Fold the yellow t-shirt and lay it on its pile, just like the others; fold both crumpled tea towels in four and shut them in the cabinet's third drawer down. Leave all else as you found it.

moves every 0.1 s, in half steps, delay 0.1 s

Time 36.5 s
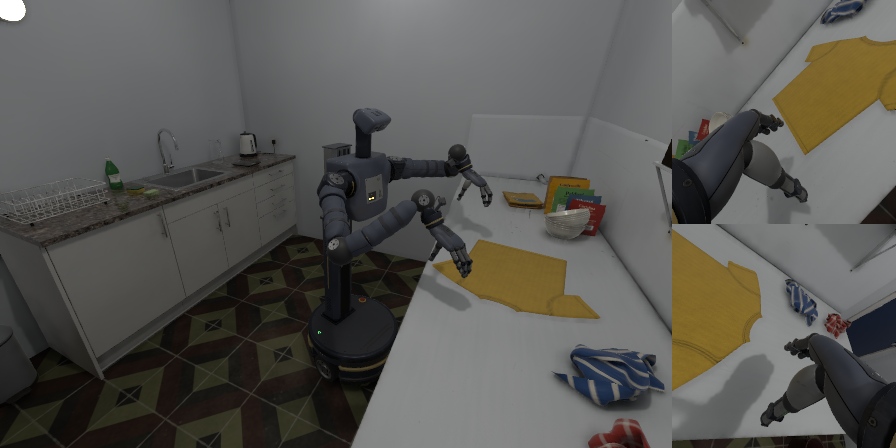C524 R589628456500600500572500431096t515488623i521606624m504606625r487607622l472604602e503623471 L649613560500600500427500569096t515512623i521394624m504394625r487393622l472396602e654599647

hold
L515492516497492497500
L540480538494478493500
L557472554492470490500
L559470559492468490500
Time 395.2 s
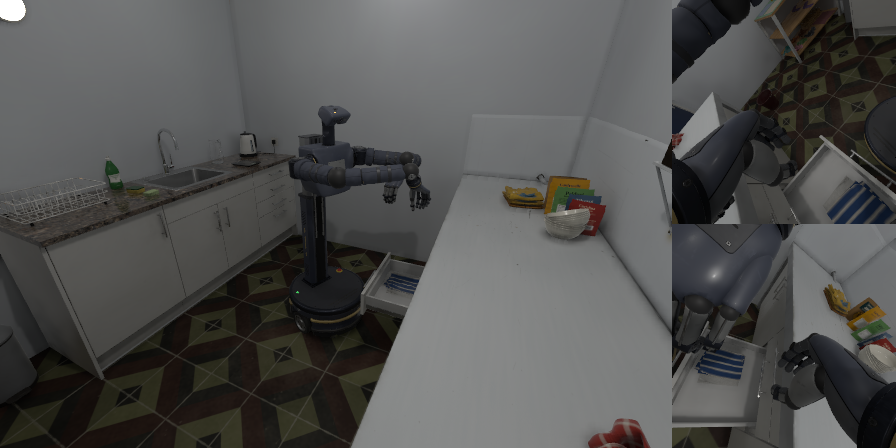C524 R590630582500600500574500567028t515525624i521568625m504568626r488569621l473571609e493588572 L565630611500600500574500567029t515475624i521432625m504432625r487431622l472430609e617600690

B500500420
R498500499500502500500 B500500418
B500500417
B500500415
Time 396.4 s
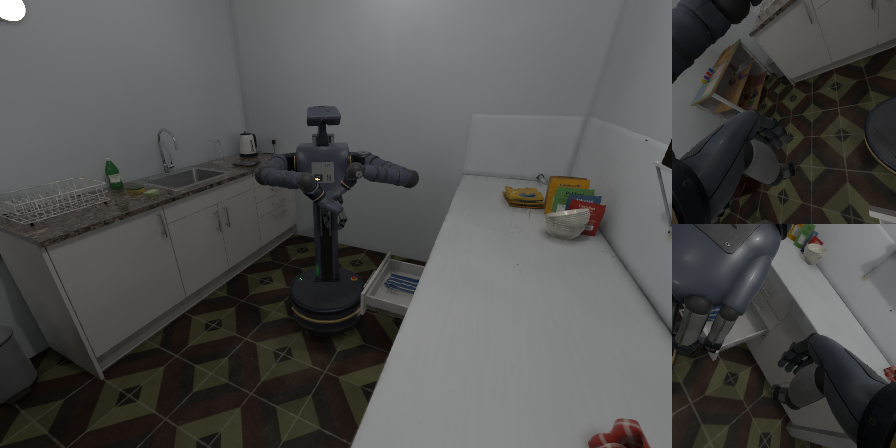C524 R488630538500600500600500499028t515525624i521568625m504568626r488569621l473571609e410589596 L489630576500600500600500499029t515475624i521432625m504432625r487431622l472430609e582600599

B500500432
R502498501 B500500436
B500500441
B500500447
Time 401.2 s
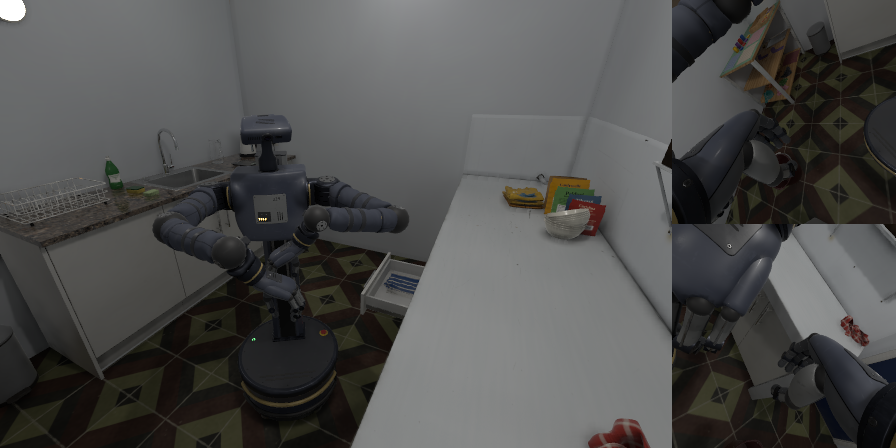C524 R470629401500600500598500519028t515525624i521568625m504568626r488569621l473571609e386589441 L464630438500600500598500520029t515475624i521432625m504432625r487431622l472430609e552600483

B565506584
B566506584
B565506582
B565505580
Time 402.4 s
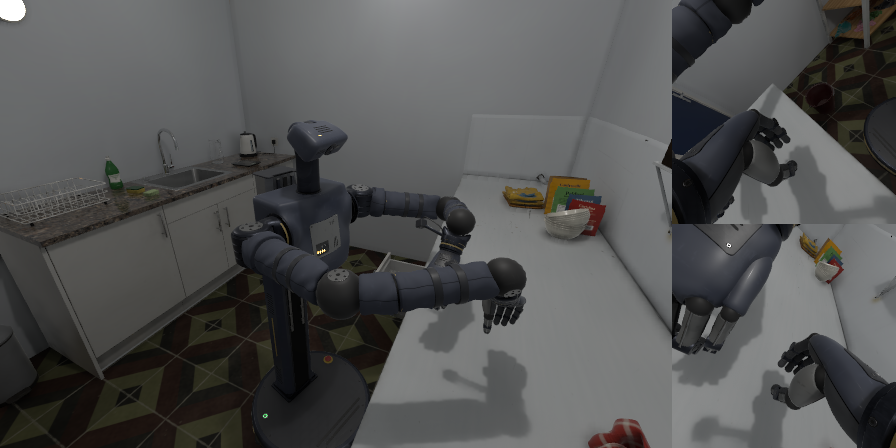C524 R600630394500600500559500581028t515525624i521568625m504568626r488569621l473571609e515589366 L570630417500600500559500581029t515475624i521432625m504432625r487431622l472430609e606600511

B539503547
B534502541
B529502534
R496498498 B524502527
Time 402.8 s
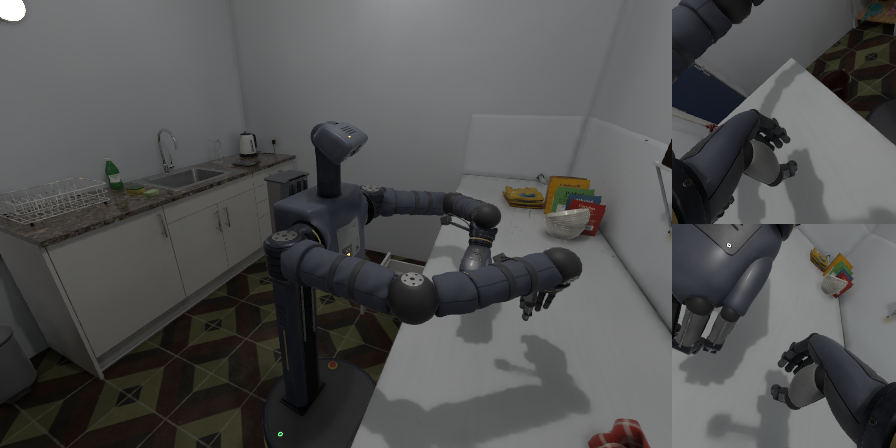C524 R625630405500600500546500589028t515525624i521568625m504568626r488569621l473571609e543589364 L592630423500600500546500589029t515475624i521432625m504432625r487431622l472430609e613600520

L496498500 B520501521
B514501514
R497498497 L497500497500502500500 B509501509
hold
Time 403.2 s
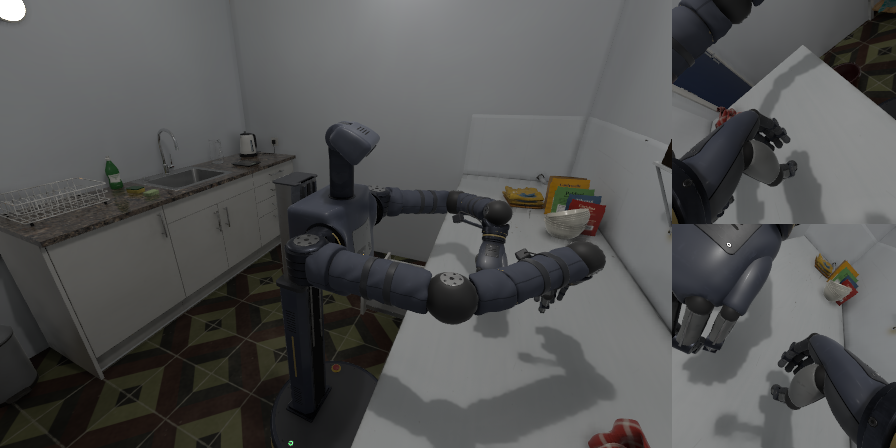C524 R636630410500600500541500591028t515525624i521568625m504568626r488569621l473571609e554589363 L601630426500600500540500591029t515475624i521432625m504432625r487431622l472430609e616600523

R496498500
hold
hold
hold
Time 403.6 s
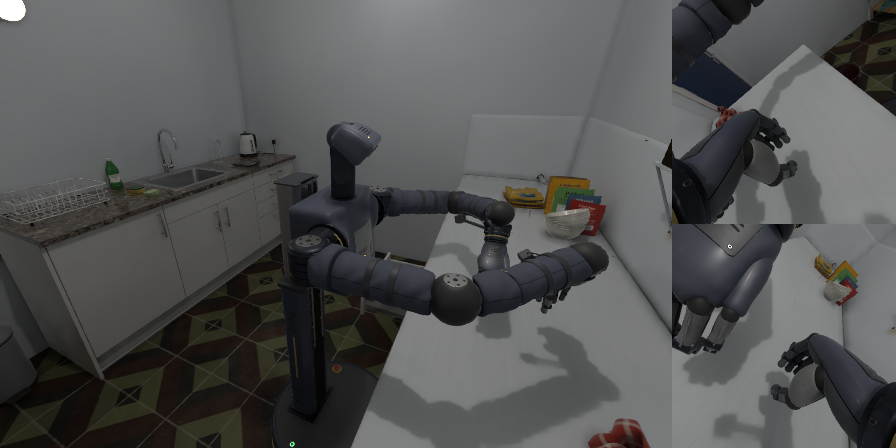C524 R635629409500600500541500591028t515525624i521568625m504568626r488569621l473571609e554589363 L601630425500600500541500591029t515475624i521432625m504432625r487431622l472430609e616600523

hold
hold
hold
R485492474500514500500 B500500500
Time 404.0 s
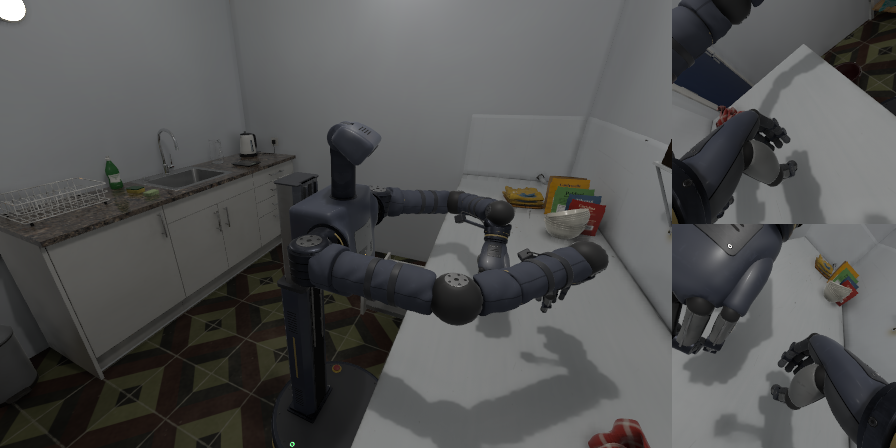C524 R636630410500600500540500591028t515525624i521568625m504568626r488569621l473571609e554589363 L602630426500600500541500591029t515475624i521432625m504432625r487431622l472430609e616600523

R471486447500530500500
R465482432500536500500
R464482433500536500500e441480436
R465484436500536500500e440476442
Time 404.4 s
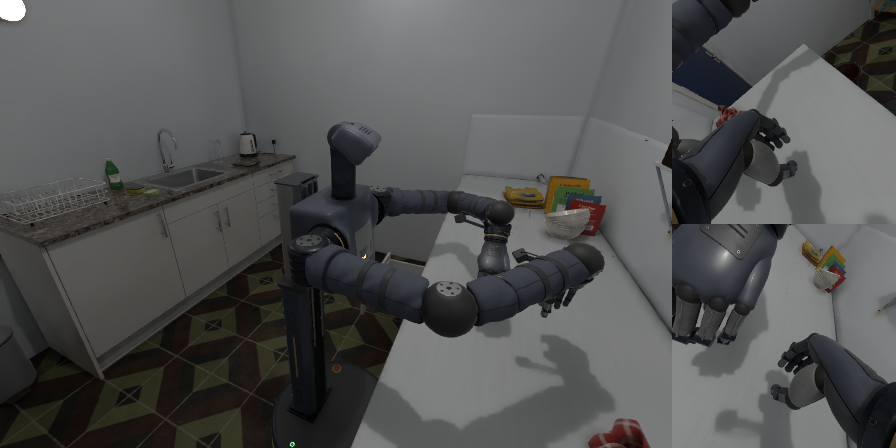C524 R630627399500600500558500581028t515525624i521568625m504568626r488569621l473571609e543586349 L601630426500600500541500591029t515475624i521432625m504432625r487431622l472430609e616600523

R467486437500536500500e440476449
R468488435500536500500
R469486433500536500500
R469486433500534500500
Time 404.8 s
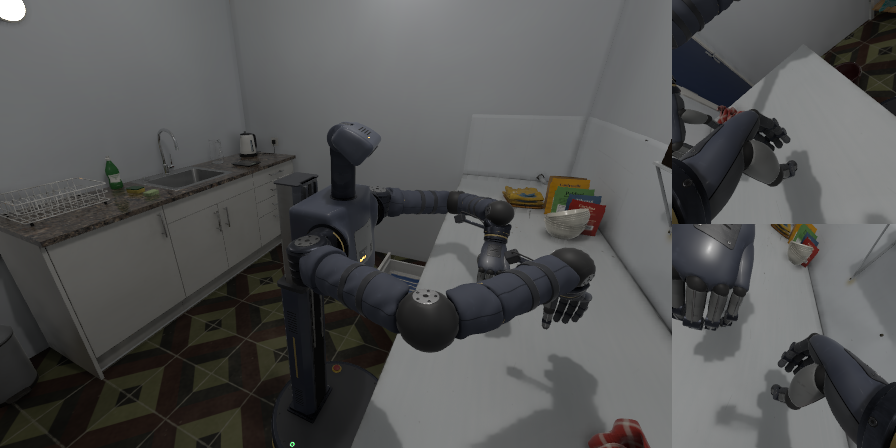C524 R623624385501600500578500562028t515525624i521568625m504568626r488569621l473571609e530581339 L602630426499600500541500591029t515475624i521432625m504432625r487431622l472430609e616600523

R469490433499534502500
R470492434499536502500
R472492435500536500500e449482477
R470492434500534500500
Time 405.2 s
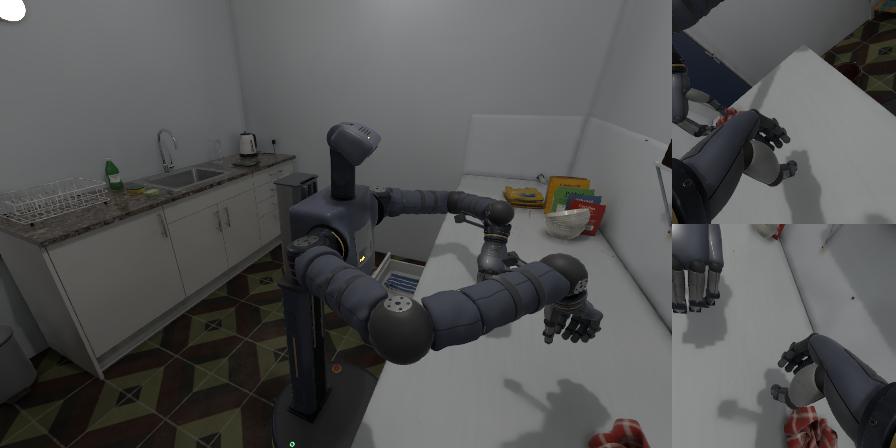C524 R617622372500600500591500542028t515525624i521568625m504568626r488569621l473571609e521580334 L602630426500600500541500591029t515475624i521432625m504432625r487431622l472430609e616600523

R469494431500534500500
R471496432500536500500
R473496433500536500500
R474498431499536502500
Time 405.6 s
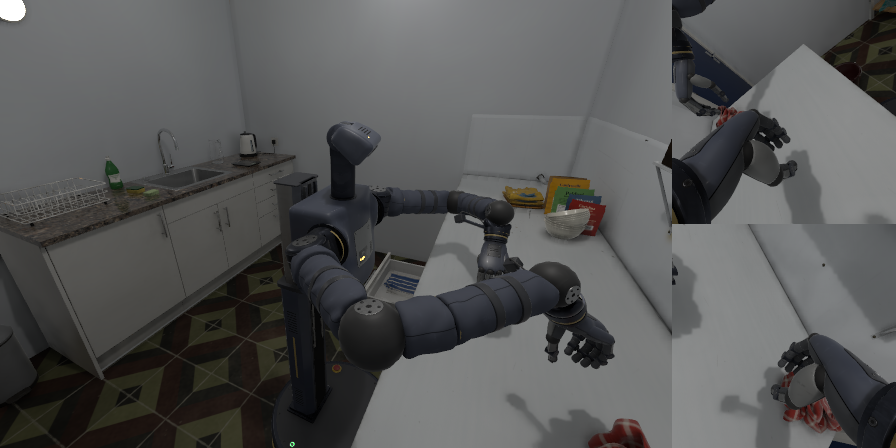C524 R610620356501600500599499514028t515525624i521568625m504568626r488569621l473571609e508578329 L601630426500600500541500591029t515475624i521432625m504432625r487431622l472430609e616600523

R475500429499536502500e467494492
R476502432500534500500e464492493
R476504432500534500500
R477506430500536500500
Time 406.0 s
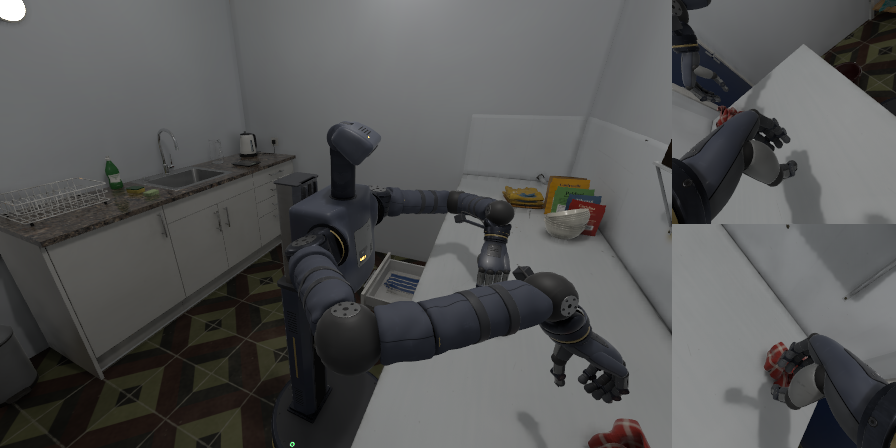C524 R605621341500600501599500487028t515525624i521568625m504568626r488569621l473571609e501577327 L602630426500600500541500591029t515475624i521432625m504432625r487431622l472430609e616600523

R479506434499534502500
R488504459497520501500
R495500487498506499500
hold
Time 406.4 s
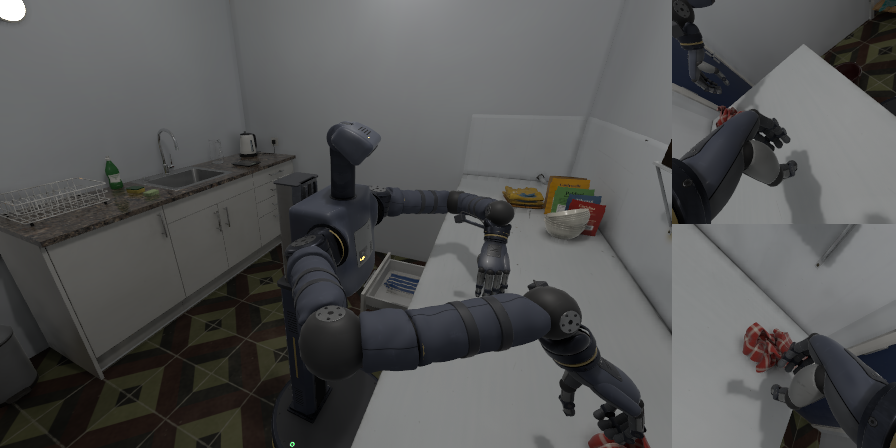C524 R601622330500600500595500468028t515525624i521568625m504568626r488569621l473571609e498578327 L601630426500600500541500591029t515475624i521432625m504432625r487431622l472430609e616600523

R501500503500500500500
hold
R504504500t500503500i500497500m500497500r500497500l500497500
R520518494500502500500t501508498i500497499m500497499
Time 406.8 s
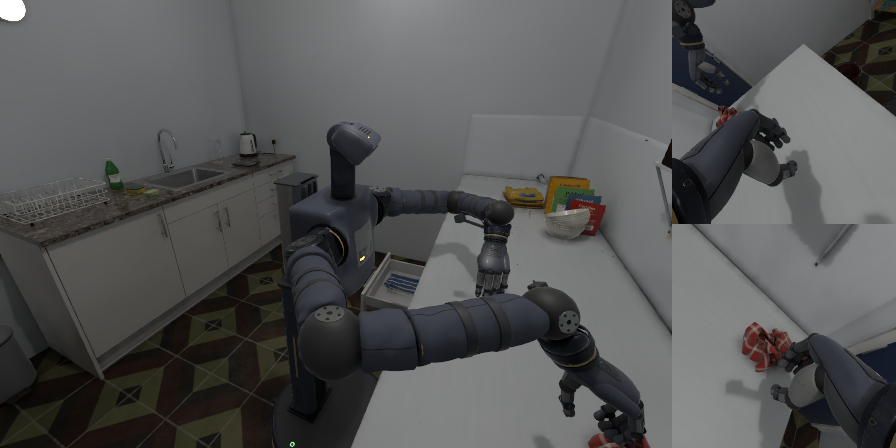C524 R601622330500600500595500468028t515525624i521568625m504568626r488569621l473571609e498578327 L602630426500600500541500591029t515475624i521432625m504432625r487431622l472430609e616600523

R538534489498506499500t500503500i500497500m500498500
R545548487498508499500t501509498i500496499m500497499
R541554488499508497500t500498501i500500501m500500501
R533558491499506497500t500507498i500497499m500497499e528516506
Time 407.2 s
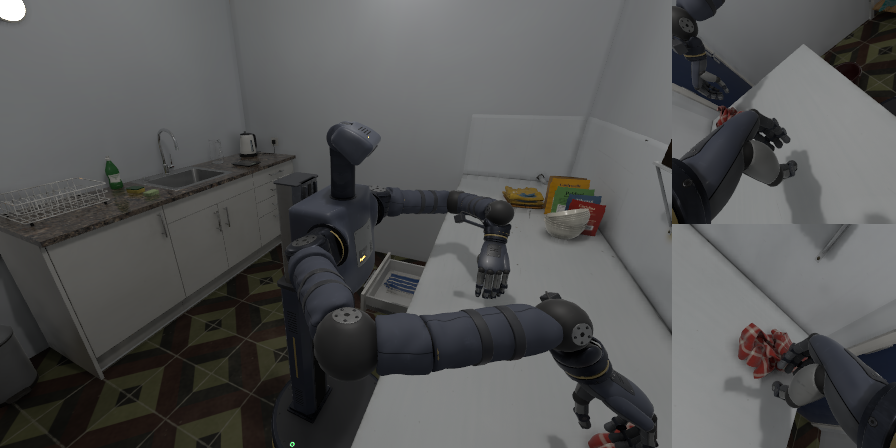C524 R609630328500600499593499464017t516532623i521564625m504565625r488566621l473568609e506581328 L602630426500600500541500591029t515475624i521432625m504432625r487431622l472430609e616600523

R526560492499506497500t499495501i500502500m500501500e528516506
R519562493499506497500i500501500e524522504
R513560495499506497500e516522503
R508538497
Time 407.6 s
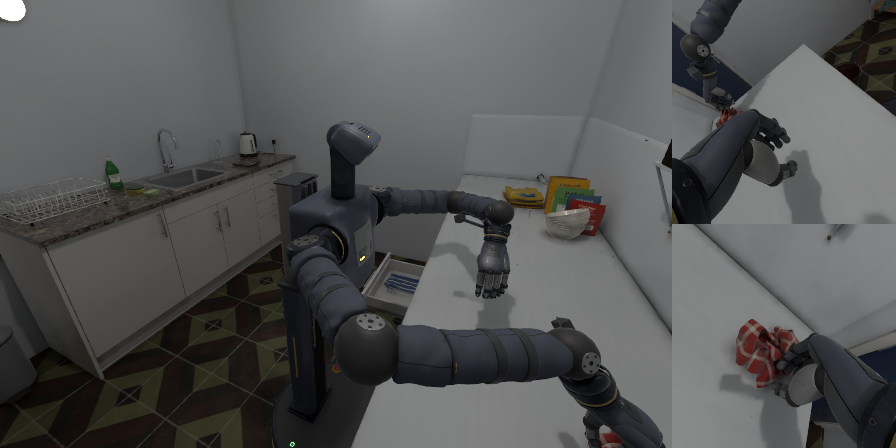C524 R614643326502600499592498460021t515529624i521565625m504565625r488566621l473568609e511585329 L601630426500600500541500591029t515475624i521432625m504432625r487431622l472430609e616600523

R503512499500502500500
hold
R499498502
hold
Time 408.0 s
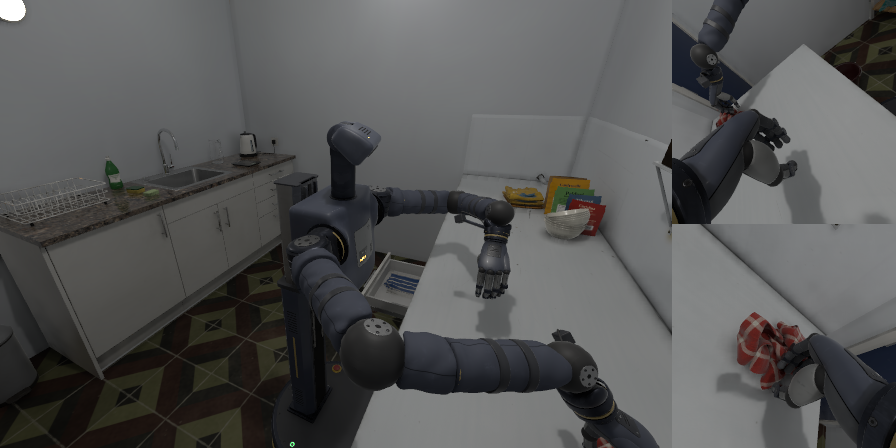C524 R615646325502600499591498459022t515528624i521565625m504565625r488566621l473568609e512586329 L601630426500600500541500591029t515475624i521432625m504432625r487431622l472430609e616600523

hold
R500508500
R503514499
R503518499
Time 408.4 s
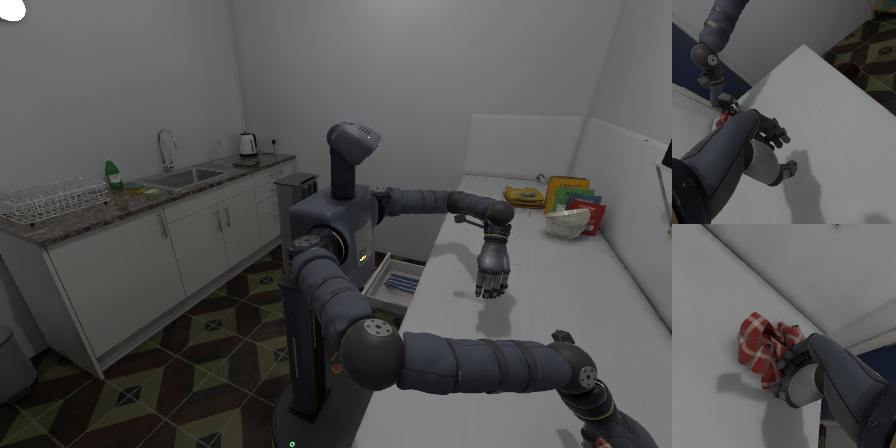C524 R615648325502600499591498459022t515528624i521565625m504565625r488566621l473568609e512586329 L601630426500600500541500591029t515475624i521432625m504432625r487431622l472430609e616600523

R503520499
R501520498
R503518499
R503518499
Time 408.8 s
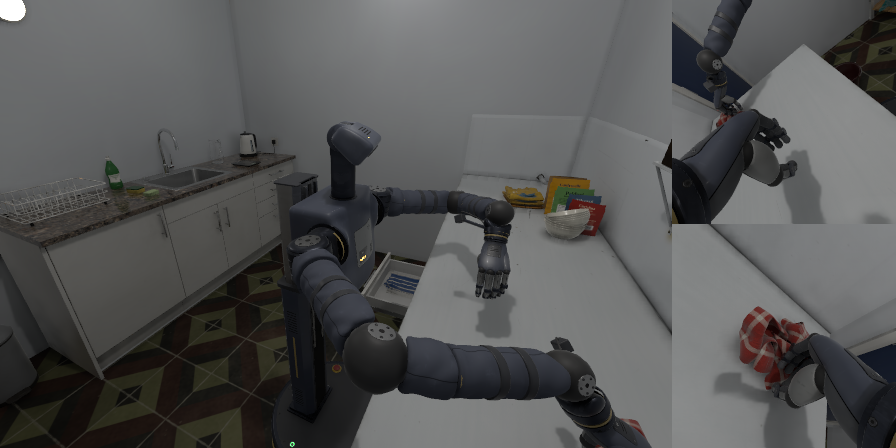C524 R616652325502600499591498459022t515528624i521565625m504565625r488566621l473568609e513588330 L602630426500600500541500591029t515475624i521432625m504432625r487431622l472430609e616600523

R503520499
R503520499
R503518499
hold
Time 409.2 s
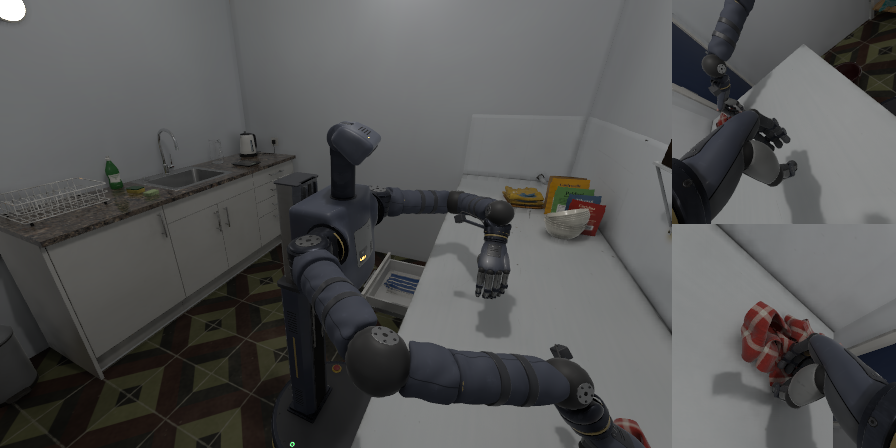C524 R616656325502600499591497459022t515528624i521565625m504565625r488566621l473568609e514590330 L601630426500600500541500591029t515475624i521432625m504432625r487431622l472430609e616600523

hold
R500506500
Ri500501501
Rm500500501
Rt500504500i500498500m500497500r500497500l500496500
Ri500495500m500495500r500496500l500495500
R501506498t500504500m500495500r500496500l500495500
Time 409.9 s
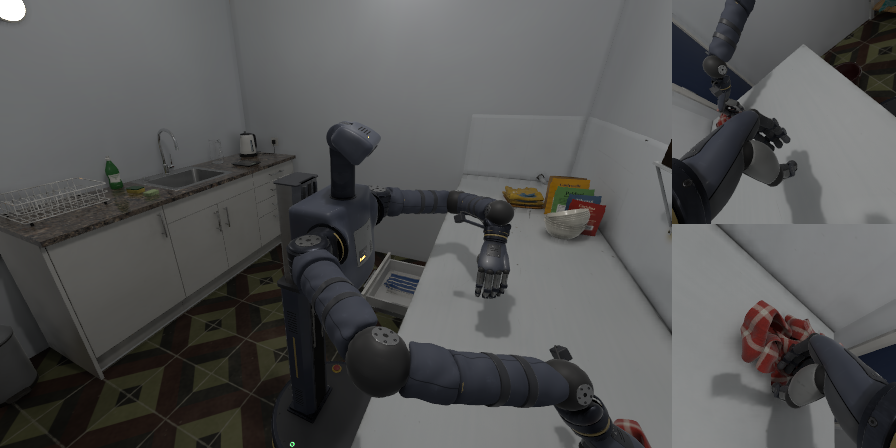C524 R616656325503600499591497459019t515530624i521564625m504564625r488565621l473566609e514590330 L601630426500600500541500591029t515475624i521432625m504432625r487431622l472430609e616600523

Rt500504500i500496500m500495500r500496500l500494500
Rt500504500i500495500m500495500r500496500l500494500
Rt500504500m500495500r500496500l500494500
Rt500504500i500496500m500495500r500496500l500494500
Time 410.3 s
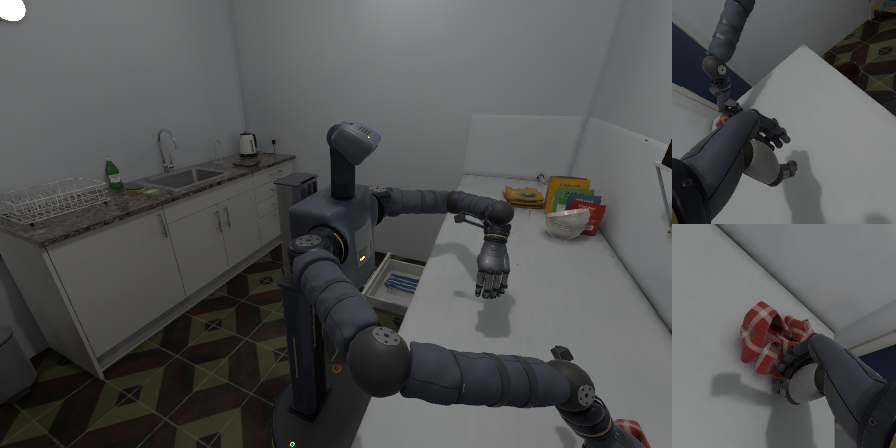C524 R617656325503600499591497459008t515535624i521558625m504558625r488559621l472559610e515590330 L601630426500600500541500591029t515475624i521432625m504432625r487431622l472430609e616600523

Rt500504500i500495500m500495500r500496500l500494500
Rt500504500i500495500m500494500r500496500l500494500
Rt500504500i500495500m500494500r500496500l500494500
Rt500506500i500494499m500494499r500496500
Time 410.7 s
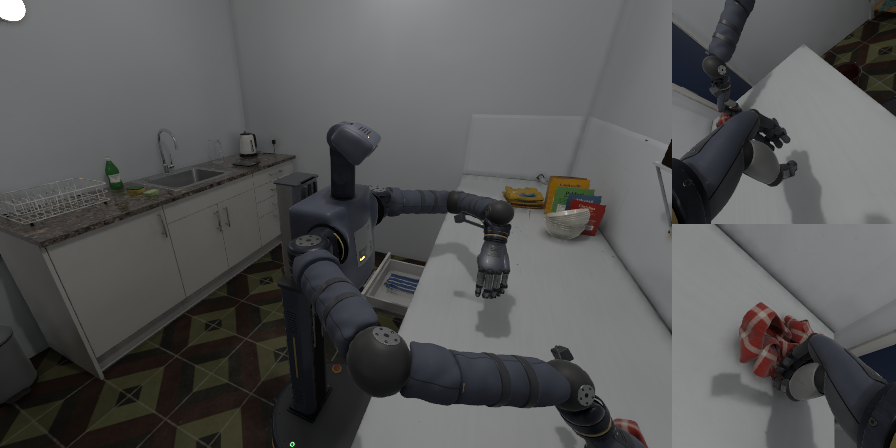C524 R617656325503600499591497459001t515537625i521553626m504553626r488555621l472552610e515590330 L601630426500600500541500591029t515475624i521432625m504432625r487431622l472430609e616600523

Rt500505499m500496499r500495500
Rt501515495i499492497m500494497r500494500
Rt503527489i499486494m501491495
Rt504534484i498482492m501489494
